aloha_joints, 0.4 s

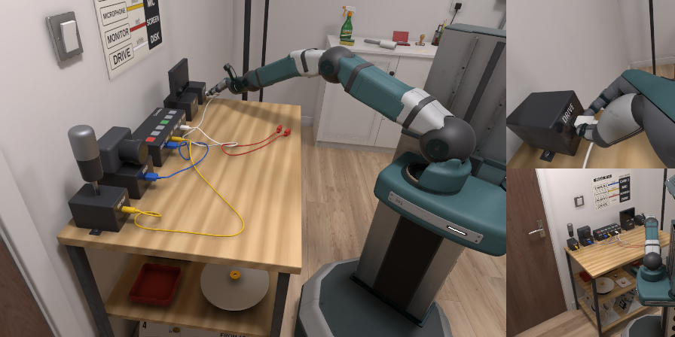R joints 92 67 51 -2 73, 59 -868 46, 55 -66 -51, -79 -61 -6, 2, tips 14 36 124, 15 62 125, 7 45 63. Torso joints 480. Base. Camera 858 135 525, -61 -57 -55, -70 71 5
[1.613, 1.169, 0.898, -0.038, 1.276, 0.02, 0.014, 0.036, 0.124, 0.015, 0.062, 0.125, 0.007, 0.045, 0.063, 0.480, 0.000, 0.000, 0.000]

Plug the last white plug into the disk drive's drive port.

[1.600, 1.194, 0.851, -0.017, 1.278, 0.00, 0.017, 0.052, 0.118, 0.018, 0.044, 0.119, 0.007, 0.045, 0.063, 0.480, 0.000, 0.000, 0.000]
